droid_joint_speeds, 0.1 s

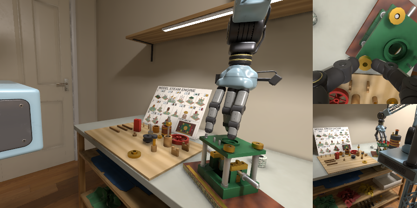R joints 64 49 60 110 -53 56 -157, 632 -216 978, -2 0 -100, -100 2 2, 18, tips 0 -22 176, 30 96 176, 0 20 178, -30 95 176. Torso joints 546. Camera 132 -349 1096, 73 66 -15, 68 -74 5

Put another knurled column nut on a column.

[-0.03, 0.02, -0.03, -0.01, -0.02, -0.01, 0.01, 0.97, 0.000, 0.000, 0.000, 0.000, 0.000, 0.000, 0.000, 0.000, 0.000, 0.000, 0.000, 0.000, 0.000]
